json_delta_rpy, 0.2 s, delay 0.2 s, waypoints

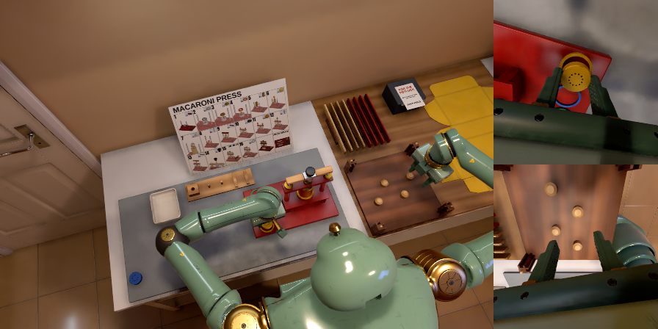R 385 -408 182, 0 0 -100, -97 -23 0, 50. L 405 100 70, 1 0 -100, -6 100 0, 39. Base. Camera 75 193 1240, 43 -6 -90, -26 -96 -5

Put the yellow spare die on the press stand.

{"right": {"position": {"x": 0.2, "y": 0.4, "z": 0.1}, "rotation": {"roll": 0.2, "pitch": 0.3, "yaw": -0.4}}, "left": {"position": {"x": -1.5, "y": -0.9, "z": -7.3}, "rotation": {"roll": -0.2, "pitch": 0.1, "yaw": 0.0}, "grip": 0.25}, "base": {"forward": 0.1, "left": 0.3, "turn_left": 0.0}}
